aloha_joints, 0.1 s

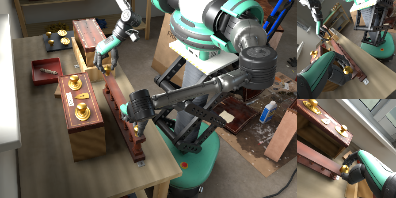R joints 122 34 -115 127 62 -79 110, 444 -61 141, 1 1 -100, 97 -22 1, 21, tips 14 27 124, 24 63 126, 6 63 125, -10 43 56, -22 42 51. L joints 108 54 -110 72 136 -87 -101, 508 283 139, 1 -1 -100, 39 92 0, 21, tips 15 -27 124, 24 -63 125, 6 -64 125, -10 -42 56, -22 -42 51. Torso joints 235. Camera 838 775 773, -45 -61 -65, -83 55 6
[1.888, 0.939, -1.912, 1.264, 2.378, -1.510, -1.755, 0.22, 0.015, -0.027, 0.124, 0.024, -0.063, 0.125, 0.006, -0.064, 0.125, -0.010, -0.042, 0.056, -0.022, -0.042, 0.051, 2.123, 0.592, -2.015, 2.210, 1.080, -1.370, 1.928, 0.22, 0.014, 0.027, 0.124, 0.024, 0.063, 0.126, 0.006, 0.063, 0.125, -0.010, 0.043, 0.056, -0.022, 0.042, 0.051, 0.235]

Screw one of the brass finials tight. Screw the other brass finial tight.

[1.842, 0.753, -1.891, 1.083, 2.287, -1.799, -2.180, 0.06, 0.017, -0.046, 0.118, 0.022, -0.055, 0.123, 0.006, -0.055, 0.121, -0.011, -0.042, 0.056, -0.022, -0.042, 0.051, 2.082, 0.396, -1.973, 2.032, 1.307, -1.646, 2.358, 0.07, 0.019, 0.049, 0.118, 0.022, 0.050, 0.122, 0.006, 0.054, 0.121, -0.010, 0.043, 0.056, -0.022, 0.042, 0.051, 0.237]
